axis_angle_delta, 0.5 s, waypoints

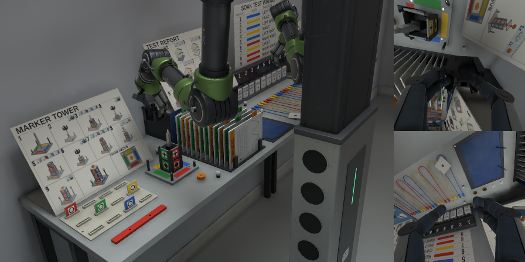R 329 -517 263, 29 -11 -95, 34 94 0, 50, tips 0 -34 145, 12 33 146, -12 33 146. L 536 33 188, 10 -27 -96, 99 12 7, 28, tips 0 23 145, 12 -23 146, -12 -23 147. Base. Camera -462 914 715, 61 -67 -43, -76 -65 -6

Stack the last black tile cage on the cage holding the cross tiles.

right position: 0.0 0.0 0.0; gripper: 4.9; thumb: 0.0 0.0 0.0; index: 0.0 0.0 0.0; middle: 0.0 0.0 0.0
left position: -10.9 4.7 2.2; rotation: 0.58 -0.11 -0.81 6.8; gripper: 1.4; thumb: 0.0 -0.6 -0.2; index: 0.0 0.5 -0.1; middle: 0.0 0.5 -0.1
base: 0.0 0.0 0.0
